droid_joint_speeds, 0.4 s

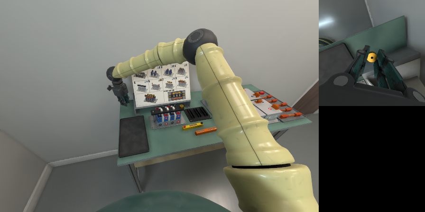R joints 115 4 54 79 -64 -65 6, 825 128 101, 11 -7 -99, 83 -54 13, 22. Torso joints 620. Base. Camera 134 -14 628, 75 -12 -65, -16 -99 0

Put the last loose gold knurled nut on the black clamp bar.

[0.06, 0.32, 0.16, 0.48, -0.20, 0.08, -1.16, 1.00, 0.001, 0.000, 0.000, 0.000]
